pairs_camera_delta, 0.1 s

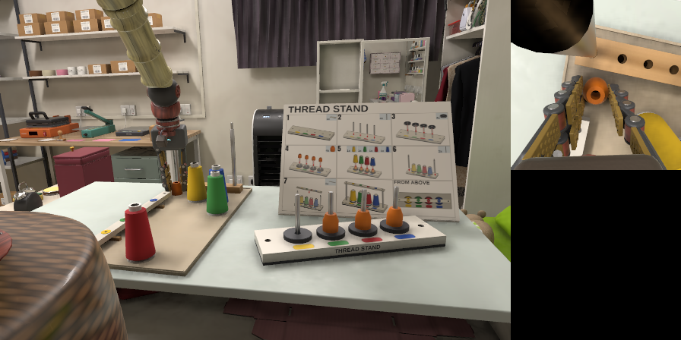R -235 43 1074, 3 91 41, 100 -3 1, 31. Base. Camera 1142, -3 -97 -25

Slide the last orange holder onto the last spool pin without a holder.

position x=-1 y=-4 z=-1 grip=-6 | base forward=+0 left=+0 turn_left=+0.0
